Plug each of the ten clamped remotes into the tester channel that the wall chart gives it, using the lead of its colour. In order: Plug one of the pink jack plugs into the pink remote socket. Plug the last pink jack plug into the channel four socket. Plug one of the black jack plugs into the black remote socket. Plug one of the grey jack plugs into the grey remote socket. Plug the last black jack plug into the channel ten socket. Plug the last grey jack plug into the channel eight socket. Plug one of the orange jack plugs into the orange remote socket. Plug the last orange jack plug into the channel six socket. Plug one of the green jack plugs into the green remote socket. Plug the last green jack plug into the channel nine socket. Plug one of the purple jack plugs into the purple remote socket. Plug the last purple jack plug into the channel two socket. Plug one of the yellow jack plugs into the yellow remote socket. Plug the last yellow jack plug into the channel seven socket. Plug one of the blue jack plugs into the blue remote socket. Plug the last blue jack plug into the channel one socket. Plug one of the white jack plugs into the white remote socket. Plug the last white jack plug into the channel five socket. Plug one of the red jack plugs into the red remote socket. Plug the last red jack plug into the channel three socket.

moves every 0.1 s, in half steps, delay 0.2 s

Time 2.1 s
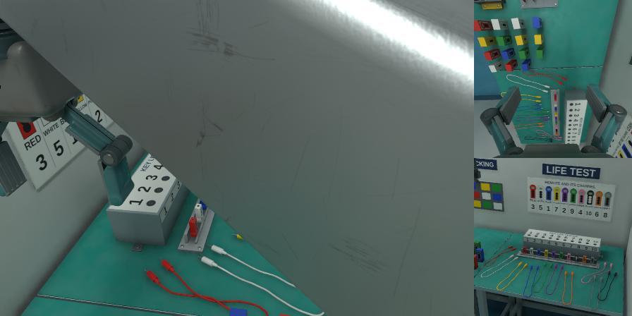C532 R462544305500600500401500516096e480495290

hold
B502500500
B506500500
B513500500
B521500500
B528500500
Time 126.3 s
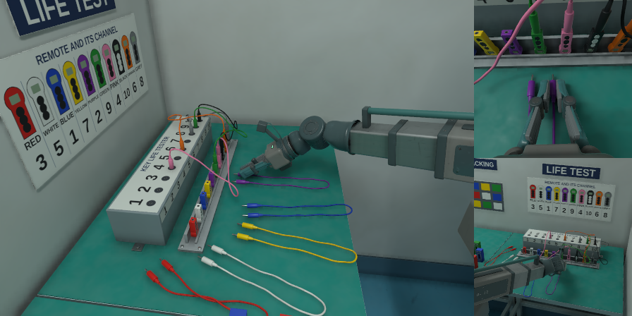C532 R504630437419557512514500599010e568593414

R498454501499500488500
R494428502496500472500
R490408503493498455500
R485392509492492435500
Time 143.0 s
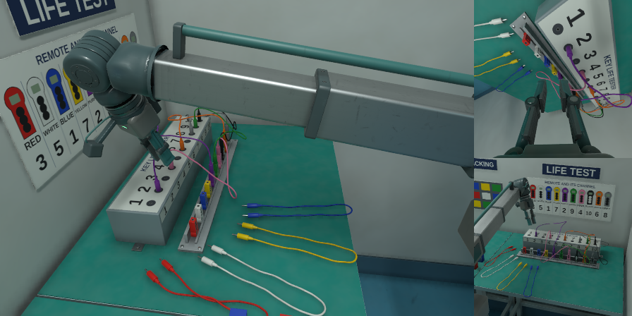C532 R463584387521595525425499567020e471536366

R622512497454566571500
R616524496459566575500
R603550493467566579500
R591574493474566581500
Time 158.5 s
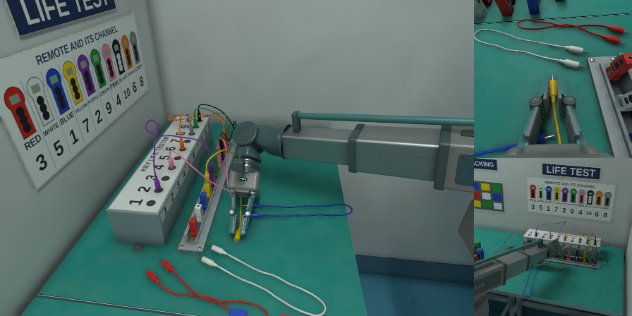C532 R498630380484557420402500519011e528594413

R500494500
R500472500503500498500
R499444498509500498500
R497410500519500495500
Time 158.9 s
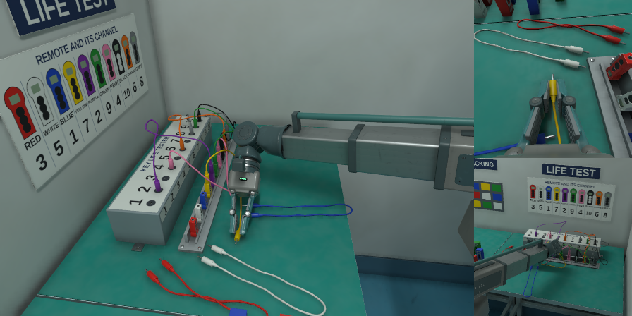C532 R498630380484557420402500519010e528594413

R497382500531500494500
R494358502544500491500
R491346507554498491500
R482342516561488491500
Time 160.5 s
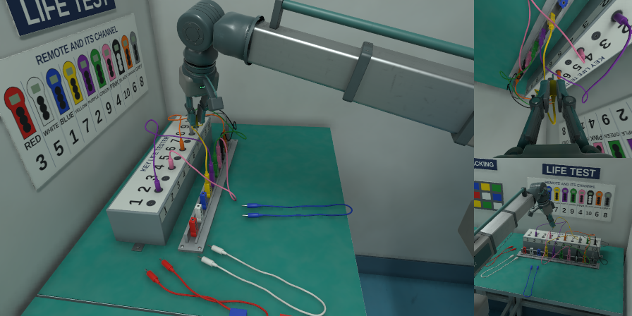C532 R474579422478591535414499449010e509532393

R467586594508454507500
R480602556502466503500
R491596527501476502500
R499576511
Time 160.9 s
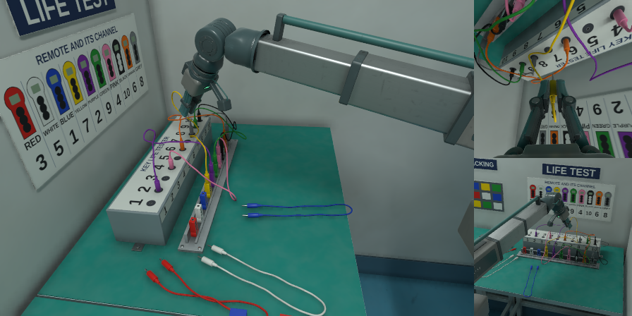C532 R466585444457583537435500424010e512542412

R501554504
R501532502
R500516500
hold
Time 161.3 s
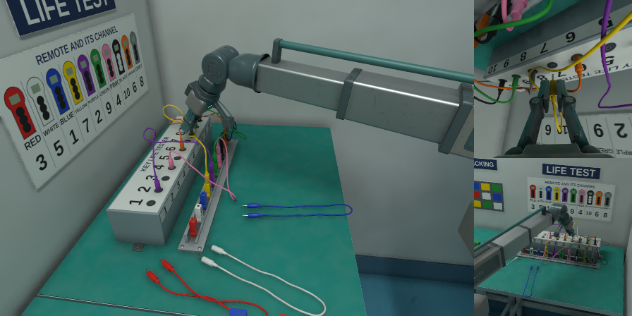C532 R465599448453582533443500418010e513554417

hold
hold
hold
hold
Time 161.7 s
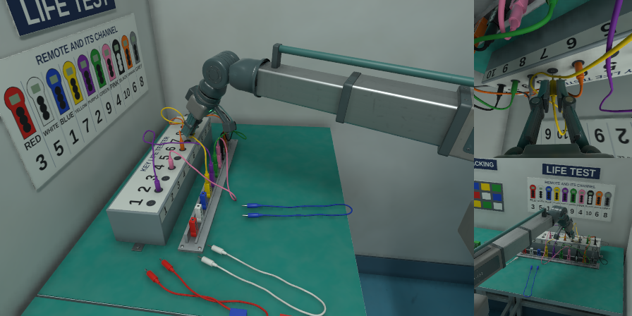C532 R465601448453582533443500418010e513556417

R500502500
R498506501
R500510503
R500512503
R500514500
R500514500
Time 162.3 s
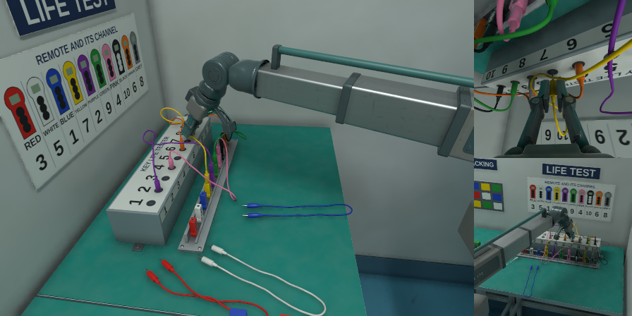C532 R465602448453582533443500418010e513557417

R500514500
R500514500
R500518500
R500520500
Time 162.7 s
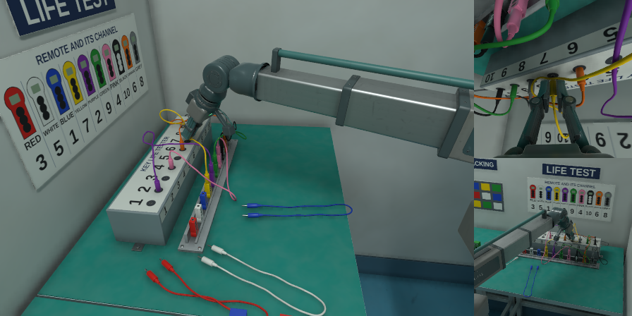C532 R465603448453582533443500418010e513558417

R500520500
R500522500
R500526500
R500528500
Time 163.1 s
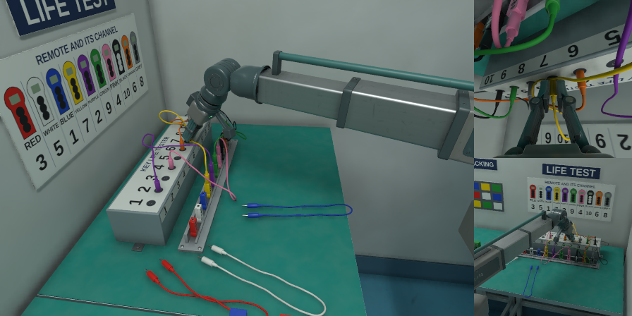C532 R465605448452581533443500418010e514560417

hold
R498526501
hold
hold
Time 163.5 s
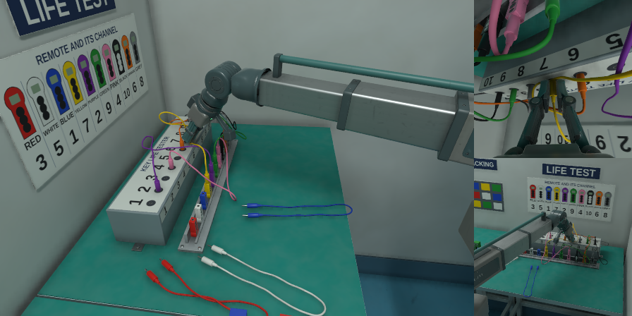C532 R465606448451581534443500418010e514561416

hold
hold
hold
hold
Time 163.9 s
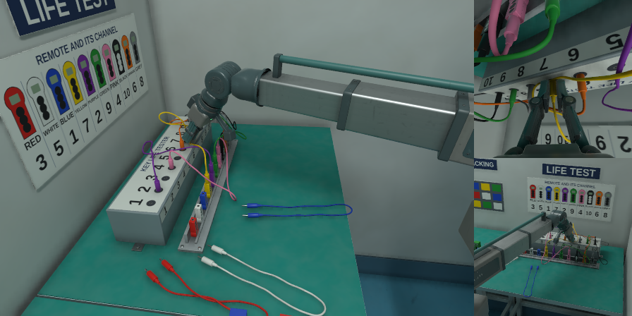C532 R465606448451581534443500418010e514561416

hold
hold
hold
hold
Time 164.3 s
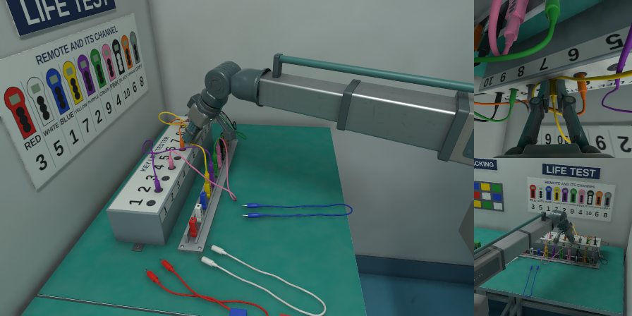C532 R465606448451581533443500418010e514561416

R498510501
R498502501496500495510
R498500501
hold
hold
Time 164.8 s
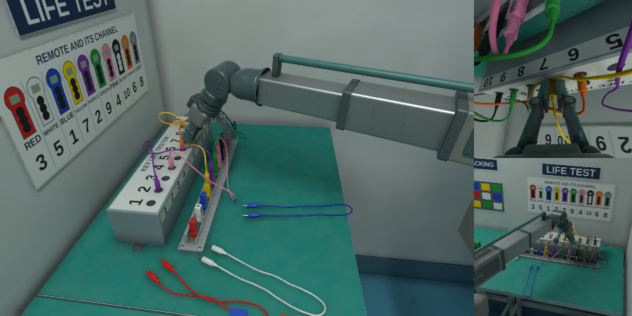C532 R465606448452581533443500418011e514561417

R502494499500500500500
R506476495
R515450491
R519414485499504498500
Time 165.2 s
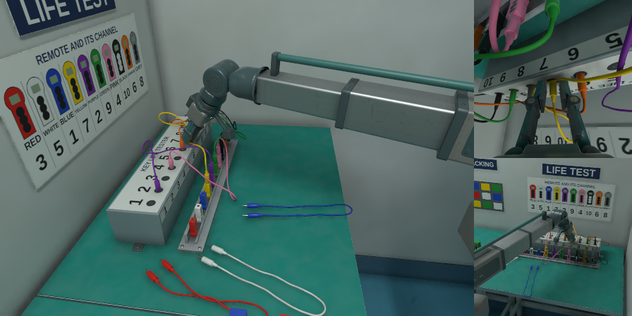C532 R465606448453582532443500418020e513560417

R524392482495510494500
R534396466487534483500
R549418446476558473500
R562450434466578466500
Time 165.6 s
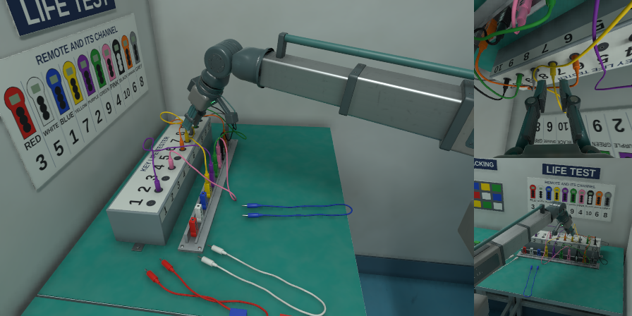C532 R468592446455583533441500419020e515550415

R567474430459588466500
R567488433452592471500
R565496437449594476500
R564498442445594482500
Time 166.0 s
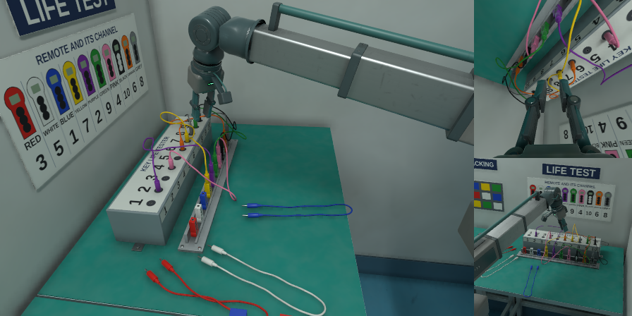C532 R478583435484595528413500451020e510535409

R564500445443594489500
R565502447442594497500
R565504447444594506500
R567508446445592515500
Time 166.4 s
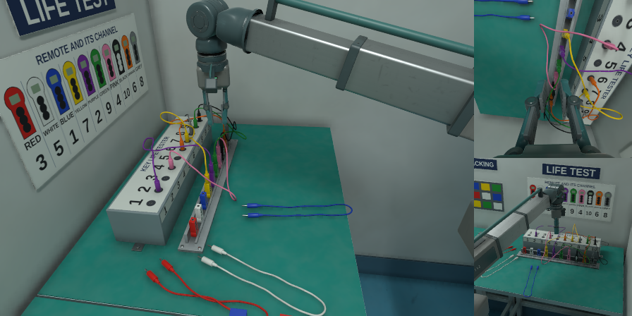C532 R488583426501600501400501501020e508531412

R567516446448592520500
R565526447451592528500
R564538448456592534500
R559554452461592541500
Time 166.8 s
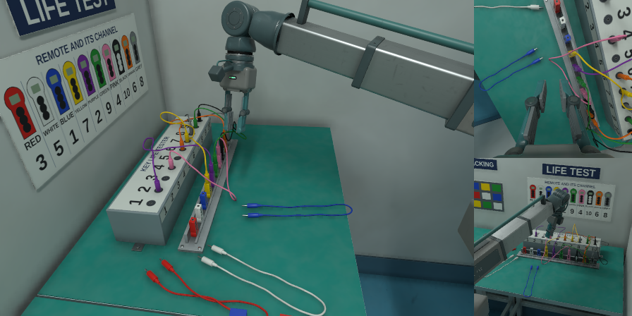C532 R499584417486595474414501552020e525534418

R554570455466592544500
R546584462474592548500
R539592465480588549500
R532590470489576544500
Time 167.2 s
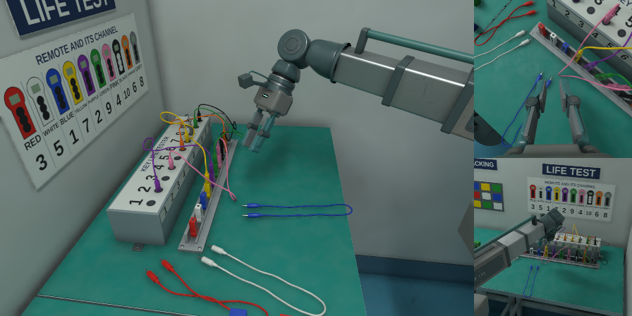C532 R508594409450581471452502587020e553548412

R527582476494564538500
R521566484499546528500
R514550489502532519500
R508530494500518510500
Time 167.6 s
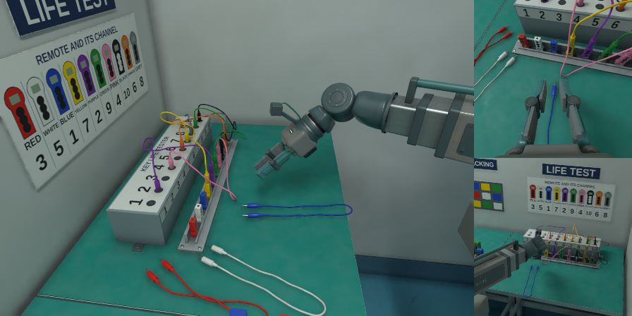C532 R514608404423564493492502600020e576569395

R503516498
hold
hold
hold
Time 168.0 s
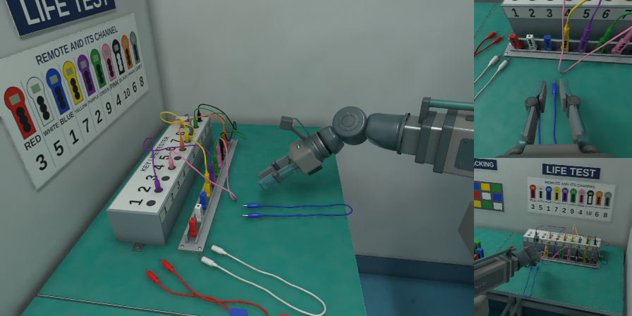C532 R515613403419559501503502600020e581577388

R486514501503496500500
R473528501503494500500
R466552501504488502500
R470568501502486503500
R483572501502488503500
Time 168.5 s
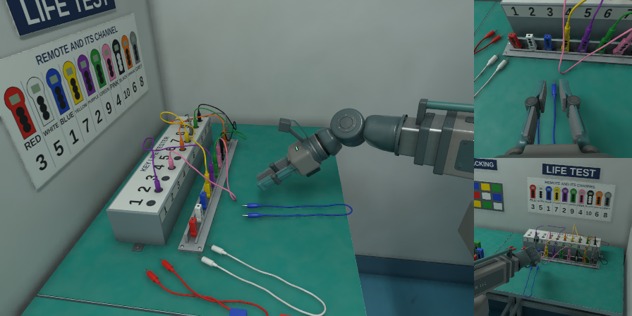C532 R513615403419559501501501600020e580579388

R491564502
R497548500
R500536500
hold
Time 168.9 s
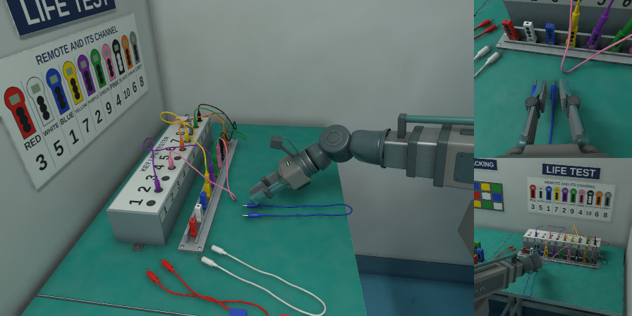C532 R509626403418557496495500600020e576588391

R500510500
R500504500
hold
hold
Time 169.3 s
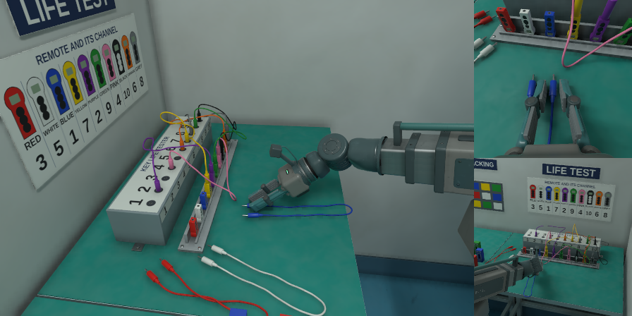C532 R509630403418557496495499600020e576592391

hold
R500500500500500500479
hold
hold
hold
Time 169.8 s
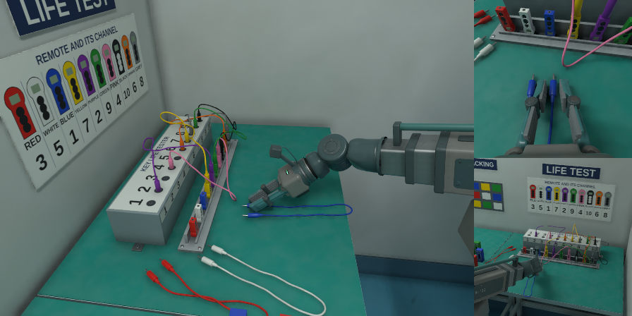C532 R509631403418557496495500600020e576592391

hold
hold
R507488499500500497500
R520470497501500492500
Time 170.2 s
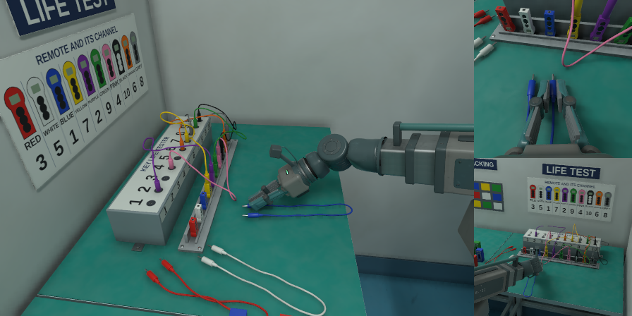C532 R509631403418557496495500600010e576592391

R525444493501498482500
R522418493501498466500
R508400497504496449500
R495390504505492435500
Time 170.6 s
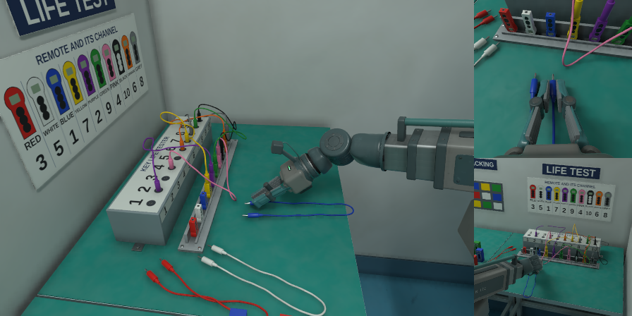C532 R512627403421561496494499600010e577587391

R487386513508486425500
R475386527512476417500
R466390544516466409500
R448406553521458410500
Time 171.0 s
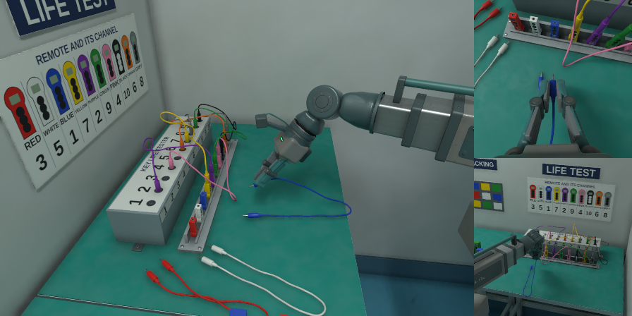C532 R512610402444583495490499599010e565564392

R433428554524454413500
R417452537527454424500
R408470516527454431500
R401484493532452437500
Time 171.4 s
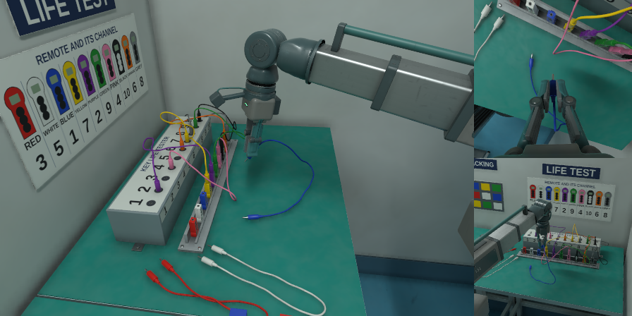C532 R505594410491600499469499595010e532542399

R398492476534450443500
R399500462536450449500
R409510452535450457500
R430538443529450469500
